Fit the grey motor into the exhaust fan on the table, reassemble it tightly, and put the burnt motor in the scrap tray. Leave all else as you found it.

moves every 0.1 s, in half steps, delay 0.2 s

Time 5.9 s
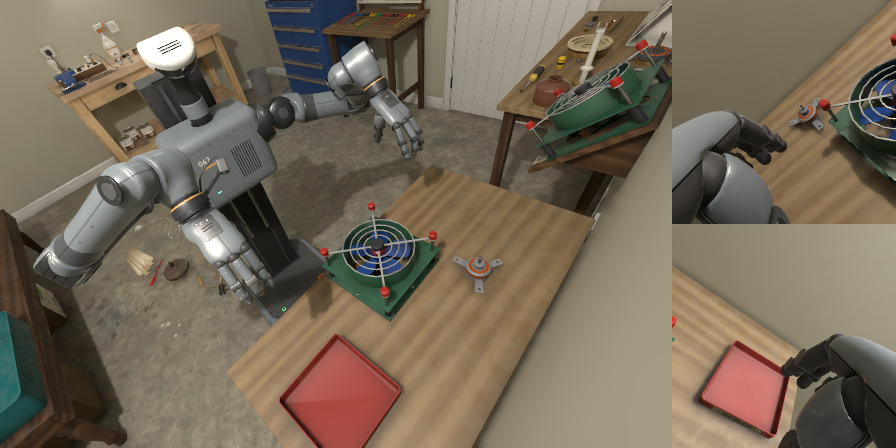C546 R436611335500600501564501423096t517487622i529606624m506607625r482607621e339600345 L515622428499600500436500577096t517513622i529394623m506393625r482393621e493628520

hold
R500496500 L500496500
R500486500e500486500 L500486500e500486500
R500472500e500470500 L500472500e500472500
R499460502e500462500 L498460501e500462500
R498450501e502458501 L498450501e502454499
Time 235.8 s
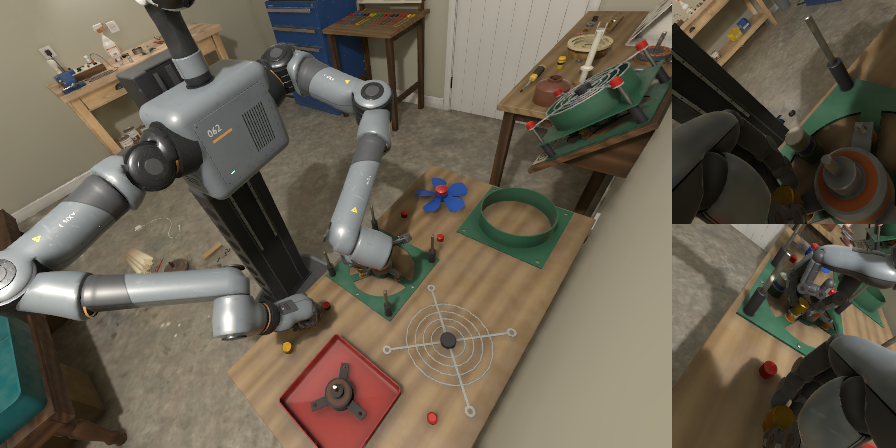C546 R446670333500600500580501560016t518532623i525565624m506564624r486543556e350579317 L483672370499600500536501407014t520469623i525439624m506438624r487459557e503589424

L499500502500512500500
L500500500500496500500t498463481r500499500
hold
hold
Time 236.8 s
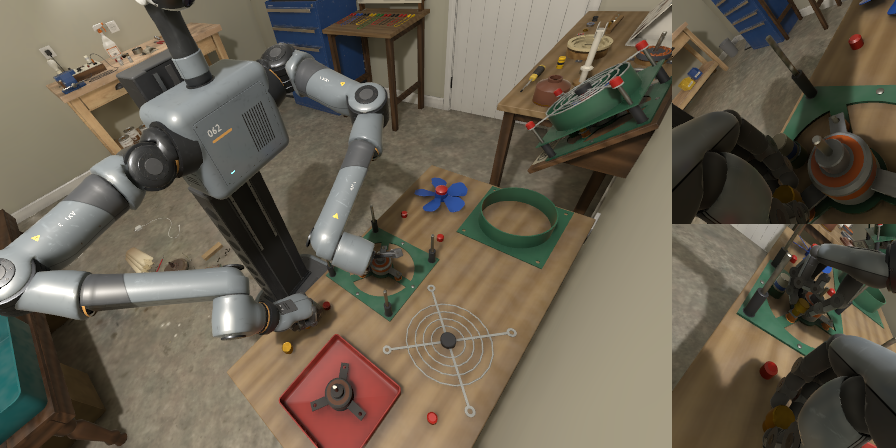C546 R446670334500600499580501560016t518532623i525565624m506564624r486543556e350579317 L483672370499600501520501402014t522469623i525439624m506438624r486457557e502589423

Lt500501500i500498500m500498500
L498496499t500501500i500498500m500498500
L500490500t498506500i501494500m500494500r500501502
L502472501t496507500i501494500r500502506
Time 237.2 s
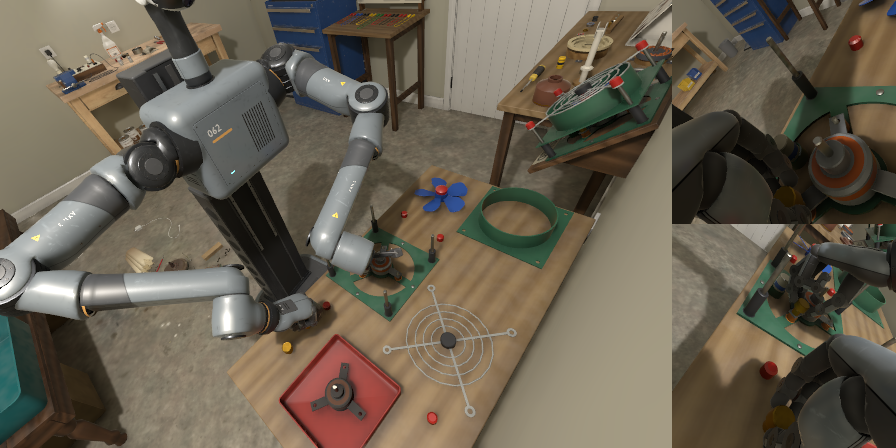C546 R446670334500600499580501560016t517532623i525565624m506564624r486543556e350579317 L483671370499600500519501402019t522471623i525436624m506435625r486457557e502589423

L508456502498494499500t496505500r500502506
L525444507499476498500t497507501i501492501m500493500r500501506
R505498504500498500500 L542442512501456498500t498511501i501488501m500489500r500501504e532468539
R521492513500490500500 L558448517500442500500t499515500i501484500m500485500r500500503e535472544
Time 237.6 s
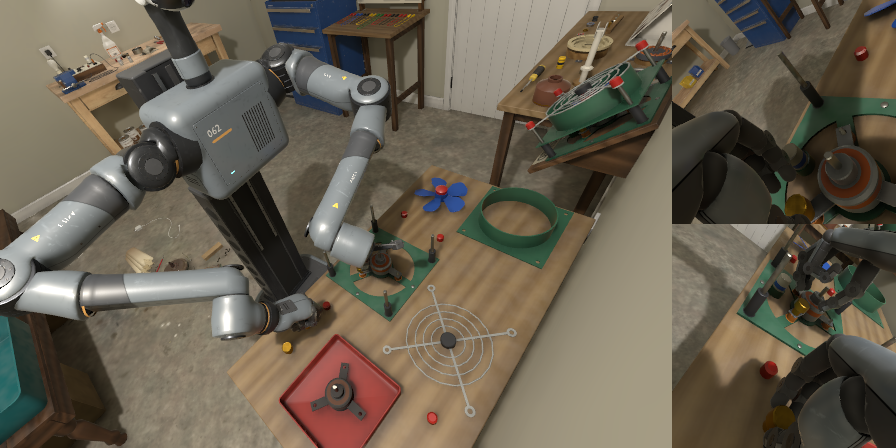C546 R446670333500600499580501559016t517532623i525565624m506564624r486543556e350579317 L485662370500600500527499404034t518479623i526428625m506428625r487459563e506584426

R540488520500482500500 L570456518500430500500t499517500i502483500m500483500r500500502e536478554
R562484531500472500500 L577462521499424502500t500518500i502483500m500482500e536482563
R579480542500464500500 L581466524499420502500t500518499i501487500m500482500e534484570
R587480546500456500500 L585470523500420500500t500514498i501490499m500485500e528486569
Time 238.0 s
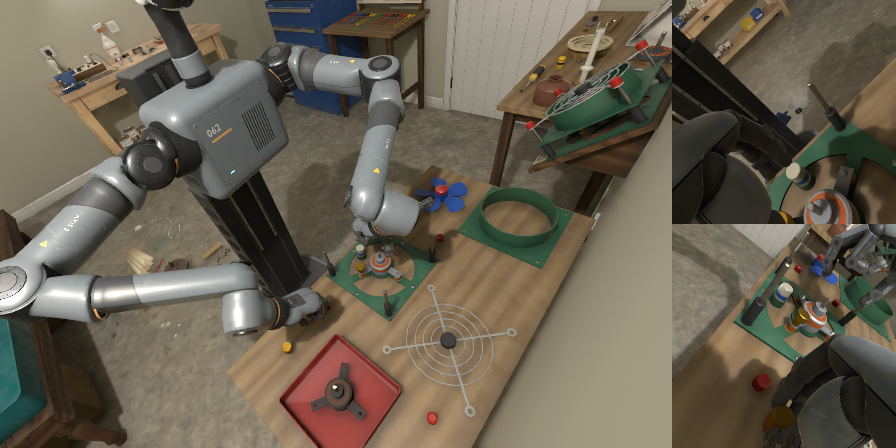C546 R454668338500600500572500570016t517532623i525565624m506564624r486543556e357587315 L500652374501600500571499430075t517499624i528407625m506408625r487460566e514579438

R588480547500452500500 L585476523500420500500i501492498e523486565
R587482546500454500500 L579486523499420502500e519490564
R587482544498456499500 L577492521499420502500
R589482545498454499500 L577498521500420500500
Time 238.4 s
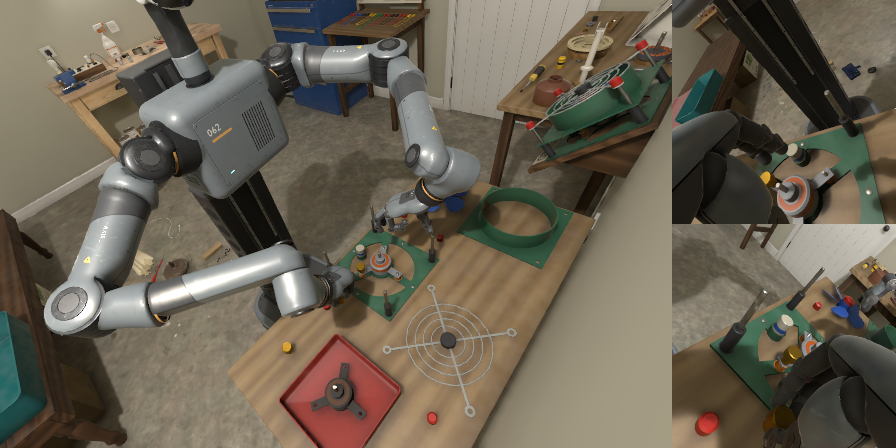C546 R471664346500600500547500588016t517532623i525565624m506564624r486543556e373597313 L516647378501600500597499477096t517512622i529396624m506393625r487460567e519576450

R588484547500454500500 L579500523500420500500
R587488546500456500500 L579500523500420500500e505490562
R583492543500460500500 L579500521500420500500e504484557
R569498535500466500500 L579504521498420499500e501486554
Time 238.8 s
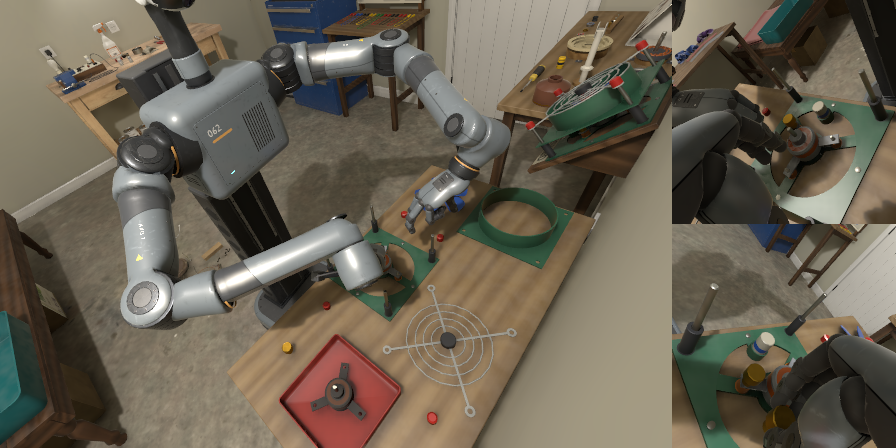C546 R491661356500600500514500599016t517532623i525565624m506564624r486543556e401603317 L533647383500600501592499539096t517512622i529394623m506393625r487460567e521576464

R550508527500472500500 L579512523498420499500e499492552
R531522515499484498500 L577516522500420500500e495494546
R515528506 L577522521500420500500e497490532
R504518501 L577526521501420498500e498484522
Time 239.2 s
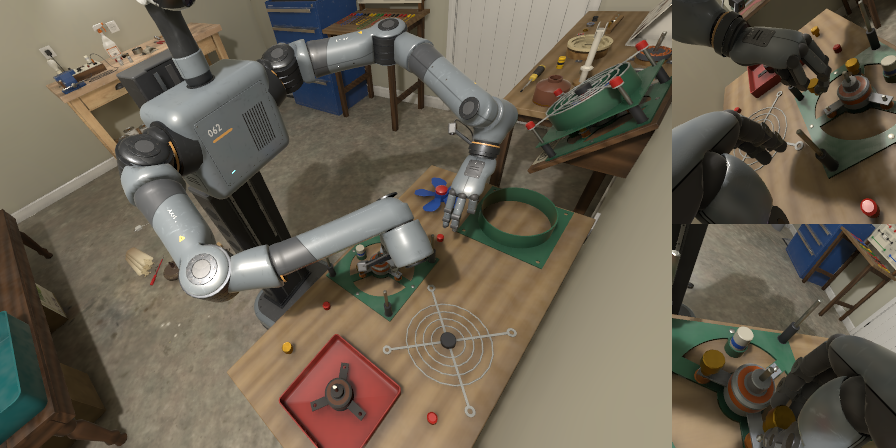C546 R505662364499600500489500599016t517533623i525565624m506564624r486543556e424603327 L551648387500600501552500585096t517512622i529394623m506393625r487460567e521573476

L577528521501420498500
L578528519499420498500
L577528521499422498500
L568524518500430500500e502472471
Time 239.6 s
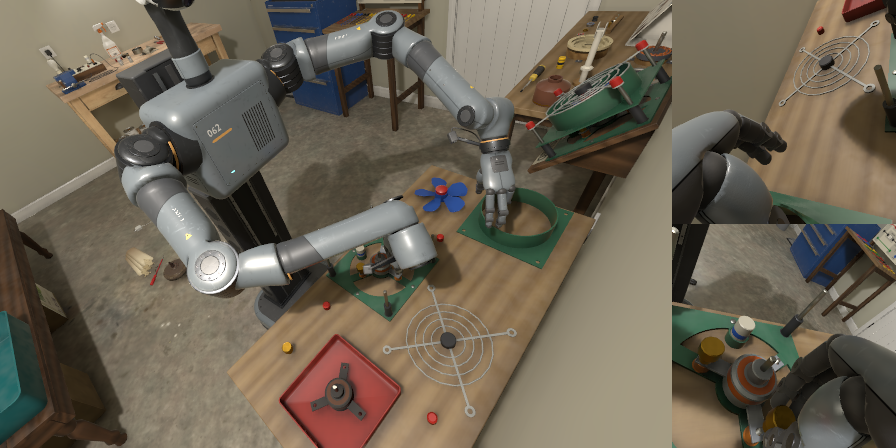C546 R506665364500600499488501599016t517532623i525565624m506564624r486543556e426604329 L569654392499600501493499600096t517512622i529394623m506393625r487460567e521570481

L559522513500438500500e502468457
Rt503526490i499485495 L551518511501444498500e501478461
L538514507501450498500e502502480
L527520506501466496500
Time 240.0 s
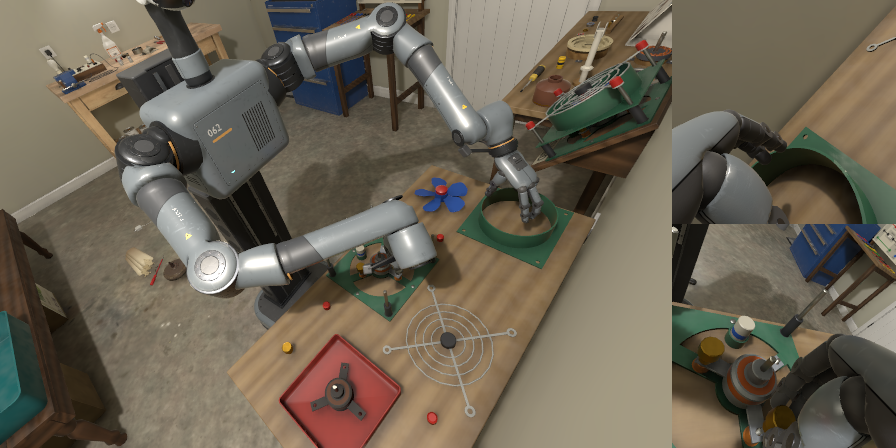C546 R506665364500600499488501599016t517532623i525565624m506564624r486543556e426604329 L584659396498600500444499583096t517512622i529394623m506393625r487460567e521565476

L521528506501486498500
L513524504
L504510499
L500502500501500498500
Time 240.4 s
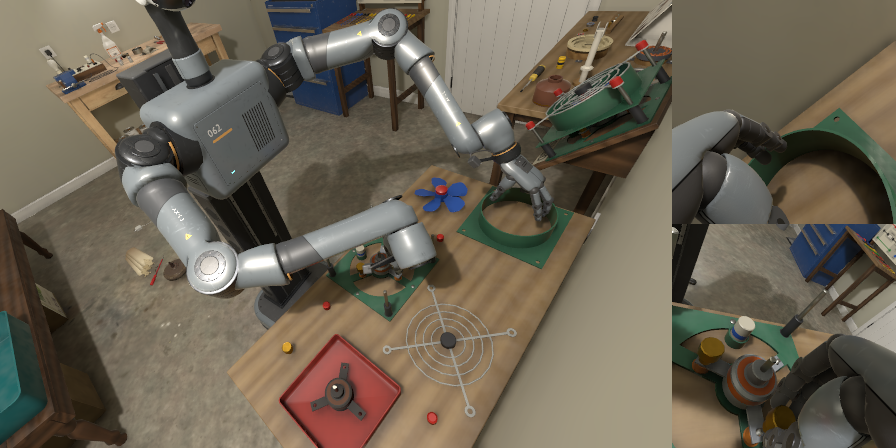C546 R506665364500600499488501599016t517532623i525565624m506564624r486543556e426604329 L590664397499600500428499569096t517512622i529394623m506393625r487460567e521568472

hold
hold
hold
Lt500502499i500498499m500500499
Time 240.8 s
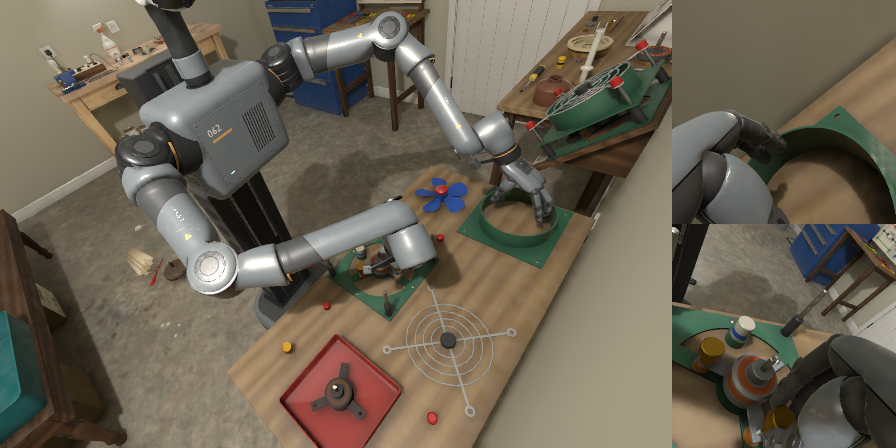C546 R506665364500600499488501599016t517532623i525565624m506564624r486543556e426604329 L590665397500600500428500570096t517512622i529394623m506393625r487460567e522569472

Lt500508497i501491496m500495497r500500507
Lt500516492i502483490m500486492r500488531
Lt500519488i502483488m500482488r496448547
Lt500516488i502485488m500483487r493420531
Lt501509492i501491492m500489490r493424504
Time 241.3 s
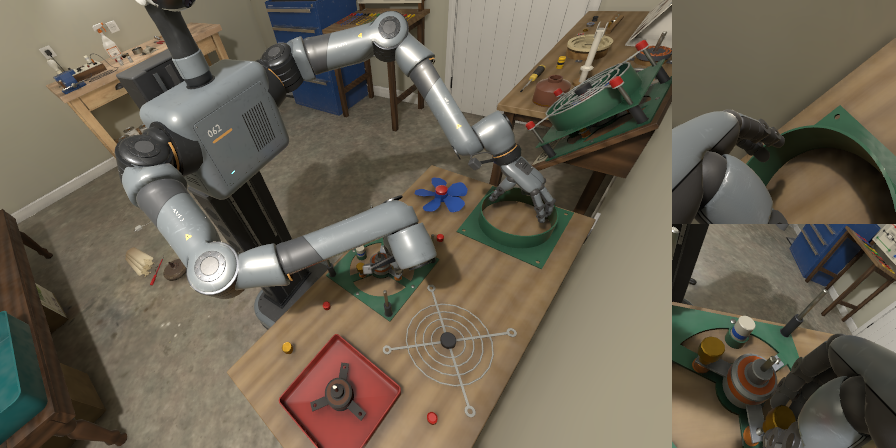C546 R506665364500600499488501599016t517532623i525565624m506564624r486543556e426604329 L590665397500600500428500570096t516525617i530382617m506384620r487455589e522569472

hold
Lr498484491
Lt500501499
R499504502
